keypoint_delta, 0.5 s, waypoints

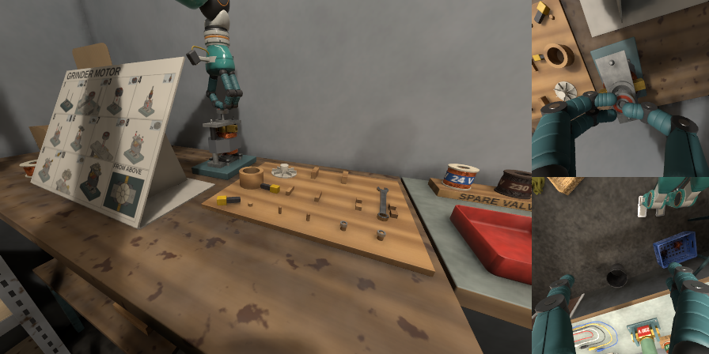R 393 4 -202, 0 100 0, -72 0 70, 126, tips 0 -75 146, 12 74 147, -12 74 147. L -116 30 546, 1 100 1, -73 0 68, 6, tips 0 11 126, 12 -12 129, -12 -11 129. Base. Head 44 23. Camera 197, 0 38 92, 100 0 0

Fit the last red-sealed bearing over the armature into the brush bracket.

R500499500 L498497501493500503503500493t500505504i500498501m500497502 B500500500
